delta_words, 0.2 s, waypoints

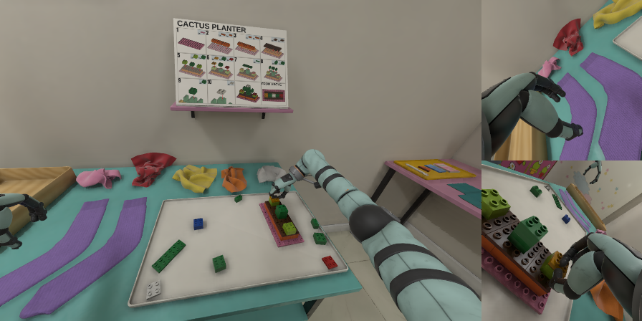R 167 450 478, -17 98 -4, -95 -17 -25, 0, tips 15 29 91, 16 44 87, 5 38 52. L -426 318 217, 0 100 0, 33 0 -95, 53, tips 13 -6 104, 18 -72 106, 3 -72 105. Base. Head -15 18. Camera 504, 3 51 86, 100 -6 0

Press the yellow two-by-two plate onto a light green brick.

R right 2 up 2 away 2 tipright 1 open 18t498485500i497521504m500499506 L away 2 tipaway 0 close 1t500499500i500499500m500500500 B500500500 E500500
